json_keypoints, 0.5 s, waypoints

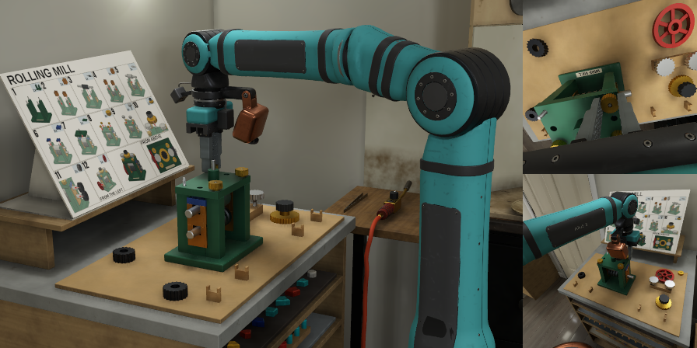R 559 -239 173, 0 0 -100, -9 -100 0, 24. Camera -54 1172 576, 33 -91 -27, -94 -34 0
{"arm": {"points": [559.7, -238.6, 293.4, 561.4, -216.9, 173.4, 557.5, -260.3, 173.4]}}

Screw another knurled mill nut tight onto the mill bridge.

{"arm": {"points": [559.8, -238.5, 293.3, 562.5, -211.4, 173.3, 556.6, -265.5, 173.3]}}
